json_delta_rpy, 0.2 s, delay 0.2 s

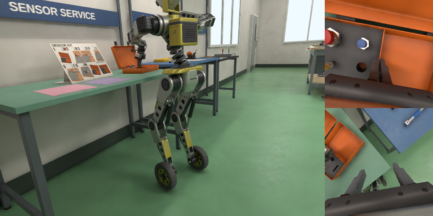R 380 -330 1104, 29 -6 -95, -20 -98 0, 70. L 570 -60 868, 22 10 -97, 37 -93 -1, 4. Base. Camera -1039 1010 1011, 74 -61 -28, -65 -76 -5

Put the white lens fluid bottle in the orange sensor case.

{"left": {"position": {"x": -1.5, "y": 1.3, "z": 1.4}, "rotation": {"roll": 0.2, "pitch": 0.0, "yaw": 1.1}, "grip": 0.18}}
